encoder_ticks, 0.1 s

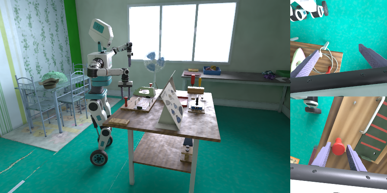R joints 65 86 -73 125 -96 85 -47, 334 -376 109, 1 -1 -100, 100 -5 1, 51. L joints 137 77 -110 118 -68 108 -137, 334 361 310, 0 0 -100, 0 100 0, 128. Torso joints 386. Base. Camera 479 -2008 679, 2 95 -32, 100 -2 0
2792,3025,1214,3475,950,3012,1508,51,3608,2926,795,3393,1271,3278,487,128,386,0,0,2048

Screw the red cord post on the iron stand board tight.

2800,3026,1209,3476,953,3013,1208,51,3609,2926,796,3392,1273,3279,487,128,385,0,0,2048
